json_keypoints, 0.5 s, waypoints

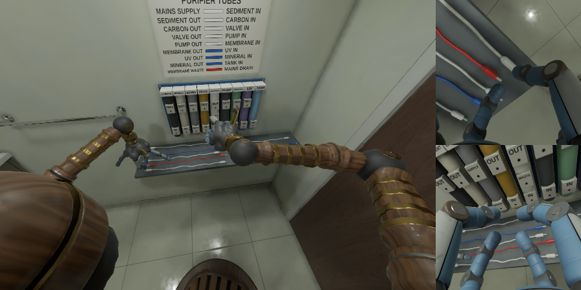R 641 172 1164, 78 51 -36, -9 -49 -87, 40, tips 0 -30 179, 30 0 179, 0 30 179, -30 0 179. L 525 580 906, 0 0 -100, -92 -39 0, 24, tips 0 22 179, 146 0 157, 0 -22 179, -146 0 158. Base. Head 15 44. Camera 115 25 1586, 69 19 -70, 26 -97 0
{"right": {"points": [547.7, 110.9, 1208.3, 644.1, 186.3, 1190.4, 638.8, 157.0, 1138.5], "thumb": [0.0, -29.6, 178.8], "index": [29.8, 0.0, 178.8], "middle": [0.0, 29.9, 178.8], "ring": [-29.9, 0.0, 178.8]}, "left": {"points": [524.3, 579.9, 1026.3, 504.1, 571.3, 906.3, 545.0, 588.5, 906.3], "thumb": [0.0, 21.8, 178.8], "index": [145.6, 0.0, 157.5], "middle": [0.0, -22.1, 178.9], "ring": [-145.6, 0.0, 157.5]}, "base": [0.0, 0.0, 0.000], "head": [0.263, 0.766]}

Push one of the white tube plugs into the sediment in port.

{"right": {"points": [547.6, 111.2, 1208.2, 644.0, 186.6, 1190.6, 638.7, 157.2, 1138.3], "thumb": [0.0, -29.4, 178.8], "index": [30.0, 0.0, 179.6], "middle": [0.0, 30.0, 179.6], "ring": [-30.0, 0.0, 179.6]}, "left": {"points": [517.1, 583.1, 993.5, 496.6, 574.1, 873.5, 537.7, 591.8, 873.5], "thumb": [0.0, 22.4, 179.3], "index": [145.8, 0.0, 157.3], "middle": [0.0, -22.4, 179.0], "ring": [-145.8, 0.0, 157.3]}, "head": [0.261, 0.767]}
